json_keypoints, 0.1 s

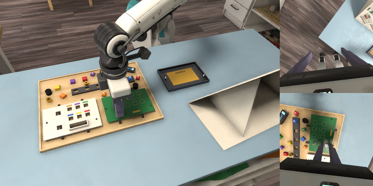R 140 -721 37, 0 0 -100, 69 -73 0, 23. L 441 0 234, 0 0 -100, 0 -100 0, 128. Base. Camera 342 -1037 552, -25 60 -76, 91 41 3
{"right": {"points": [140.2, -721.8, 157.2, 125.4, -705.6, 37.2, 155.2, -737.1, 37.1]}, "left": {"points": [440.8, -0.2, 353.9, 440.9, -74.3, 233.9, 440.8, 73.7, 233.8]}, "base": [0.0, 0.0, 0.000]}

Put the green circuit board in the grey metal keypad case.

{"right": {"points": [140.1, -721.6, 153.2, 125.4, -705.5, 33.2, 155.2, -737.1, 33.2]}, "base": [-0.3, 0.1, 0.000]}
